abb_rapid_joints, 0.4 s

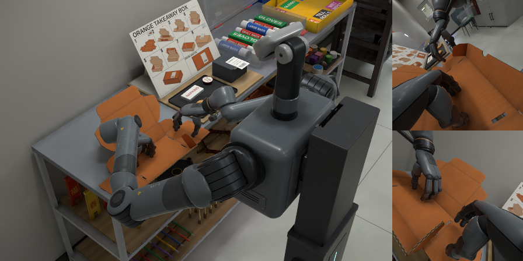R joints 11 61 -42 123 18 -42 54, 528 -165 845, 17 18 -97, 94 27 21, 52, tips 17 12 123, 27 80 124, 6 80 125, -16 80 121. L joints 46 35 -49 88 82 -65 -46, 569 27 819, 2 0 -100, 0 100 0, 49, tips 17 -14 124, 27 -80 125, 6 -80 125, -16 -80 121. Torso joints 638. Base. Camera -379 865 2002, 49 -59 -65, -78 -62 -2
T_ROB_R: MoveAbsJ [10.5,61.4,-41.5,123.5,17.8,-42.4,53.9], vmax, fine, tool0;
T_ROB_R: g_MoveTo 51.7;
T_ROB_R: Set_thumb [17.3,11.7,123.5];
T_ROB_R: Set_index [26.6,79.8,124.4];
T_ROB_R: Set_middle [5.6,80.0,124.6];
T_ROB_R: Set_ring [-15.6,80.4,121.3];
T_ROB_L: MoveAbsJ [45.7,35.1,-48.9,88.1,81.5,-65.4,-45.5], vmax, fine, tool0;
T_ROB_L: g_MoveTo 49.2;
T_ROB_L: Set_thumb [16.8,-14.2,123.9];
T_ROB_L: Set_index [26.5,-79.7,124.8];
T_ROB_L: Set_middle [5.6,-80.0,124.8];
T_ROB_L: Set_ring [-15.6,-80.1,121.0];
Set_torso [638.0];
Set_base [0.0,0.0,0.0];

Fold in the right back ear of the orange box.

T_ROB_R: MoveAbsJ [29.7,71.2,-49.4,111.3,60.6,-41.9,27.5], vmax, fine, tool0;
T_ROB_R: g_MoveTo 50.4;
T_ROB_R: Set_thumb [17.1,12.7,123.4];
T_ROB_R: Set_index [26.4,80.1,124.4];
T_ROB_R: Set_middle [5.6,80.1,124.3];
T_ROB_R: Set_ring [-15.9,80.9,121.3];
T_ROB_L: MoveAbsJ [45.3,34.7,-49.3,86.9,81.7,-65.1,-46.7], vmax, fine, tool0;
T_ROB_L: g_MoveTo 50.6;
T_ROB_L: Set_thumb [16.8,-13.5,124.0];
T_ROB_L: Set_index [26.5,-80.4,124.9];
T_ROB_L: Set_middle [5.6,-79.9,124.9];
T_ROB_L: Set_ring [-15.9,-79.8,121.0];
Set_base [0.1,0.0,0.0];
